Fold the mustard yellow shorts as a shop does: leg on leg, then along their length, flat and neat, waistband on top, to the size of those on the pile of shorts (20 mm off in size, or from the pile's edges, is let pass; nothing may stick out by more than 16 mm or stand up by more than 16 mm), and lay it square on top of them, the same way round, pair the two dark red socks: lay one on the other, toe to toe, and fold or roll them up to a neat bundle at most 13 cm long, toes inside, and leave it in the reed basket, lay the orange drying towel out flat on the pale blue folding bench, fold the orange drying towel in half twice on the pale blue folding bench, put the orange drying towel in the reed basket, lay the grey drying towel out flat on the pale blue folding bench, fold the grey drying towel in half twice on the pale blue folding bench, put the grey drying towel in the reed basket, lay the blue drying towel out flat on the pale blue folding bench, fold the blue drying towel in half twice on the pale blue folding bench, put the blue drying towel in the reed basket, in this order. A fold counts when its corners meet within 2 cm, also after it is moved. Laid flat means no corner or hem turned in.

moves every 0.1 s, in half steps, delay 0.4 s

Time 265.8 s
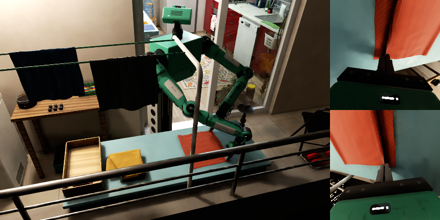C536 R602803534458590489587544522002e540728569 L585803604457590489413456478002e656725684

hold
hold
R494496499
hold
R495498502
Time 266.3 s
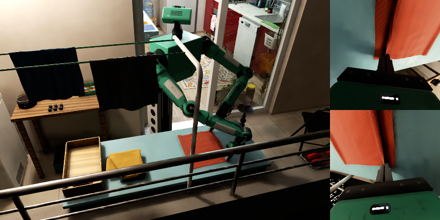C536 R602804534458590489587544522002e540728570 L585804604457590489413456478002e656725684

hold
hold
hold
hold
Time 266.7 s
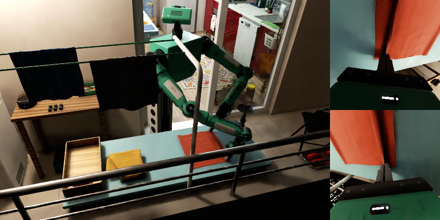C536 R602803534458590489587544522002e540728569 L585804604457590489413456478002e656725684

hold
hold
hold
hold
hold
hold
hold
hold
hold
hold
hold
L497498501
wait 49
R497496501502500496518 L497496501501500494518
R496494500502500490500 L496494500502500490500
L496494500501500492500
hold
hold
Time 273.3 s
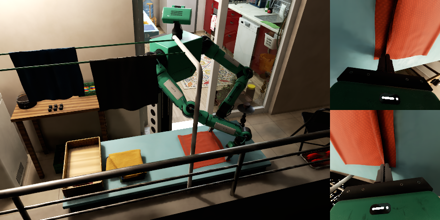C536 R602803534458590489587543522002e540728569 L585804604458590489413457478004e656725684

hold
hold
hold
hold
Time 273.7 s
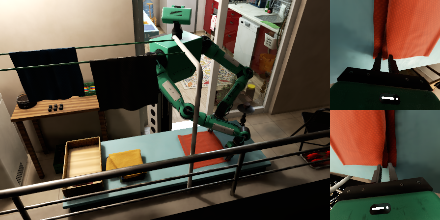C536 R602803534462592490589540522020e536730567 L584803604462592490411461478020e656724682

hold
hold
hold
hold
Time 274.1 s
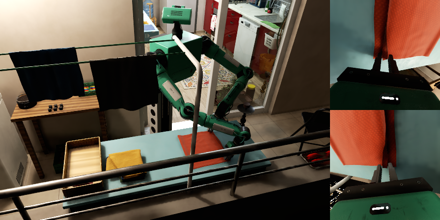C536 R602803534462592490589540522020e536730567 L584803604462592490411461478020e656724682

R497500503503500493500 L497500501502500495503
R497500503505500485505 L497500501504500486505
R497500501505500478500 L498500499505500478500
R499500502507498475504 L498500499508502473504
R499502502509498471500 L499500502509502471500
R501502503509500471503 L501500503508500473500
R505502504508500473500 L505500502506500472500e487492455
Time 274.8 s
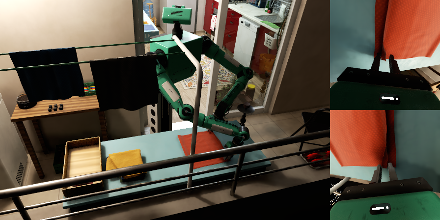C536 R602803534467594492591534523024e532732565 L584803605466594491409465477025e656724680

R508500506508500473500 L510500502506500472505
R513500506508500473500 L515500505508500473500
R517500505506500476500 L519500506507500475500
R523500508505500485500 L525500509505500485500
